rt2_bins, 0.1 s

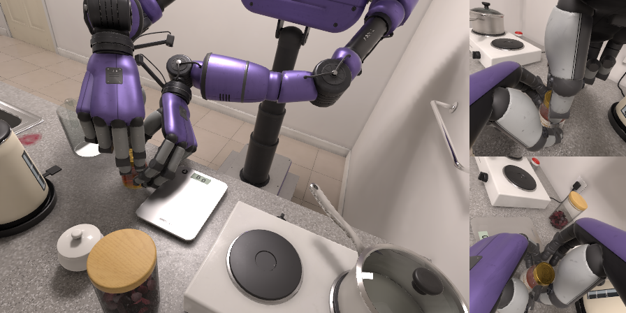R 895 -168 1017, -1 -2 -100, 78 62 -2, 66, tips 26 35 218, 41 128 219, 11 128 219, -17 70 116, -37 68 104. L 889 -167 952, 65 -29 -70, -46 -89 -5, 61, tips 26 -38 218, 41 -126 219, 11 -124 219, -17 -75 98, -39 -73 89. Camera 1314 234 1489, -74 -22 -63, -40 91 14

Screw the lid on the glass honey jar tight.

0 129 128 128 128 128 129 155 128 128 128 128 128 128 128 128 128 128 128 128 128 128 128 128 128 128 128 128 128 185 128 128 128 128 128 128 128 128 128 128 128 128 128 128 128
